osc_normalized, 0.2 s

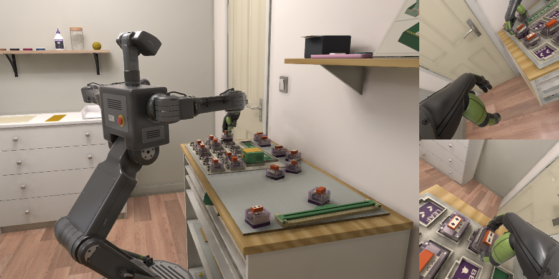R 596 13 927, -15 -4 -99, 46 88 -11, 53, tips 16 14 124, 23 82 125, 6 81 125, -10 43 56, -22 42 51. L 421 361 1000, 0 0 -100, -94 34 0, 60, tips 15 -9 125, 24 -84 125, 7 -84 126, -10 -41 66, -21 -39 59. Base. Camera -673 -1222 1339, 66 71 -24, 73 -68 -1

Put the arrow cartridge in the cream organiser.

[0.001, -0.003, -0.028, -0.003, -0.006, 0.018, 0.21, 0.000, 0.000, 0.000, 0.000, 0.000, 0.000, 0.000, 0.000, 0.000, 0.000, 0.000, 0.000, 0.000, 0.000, 0.000, 0.000, 0.000, 0.000, 0.000, 0.000, 0.000, -0.25, 0.000, 0.000, 0.000, 0.000, 0.000, 0.000, 0.000, 0.000, 0.000, 0.000, 0.000, 0.000, 0.000, 0.000, 0.000, 0.000, 0.000, 0.000]
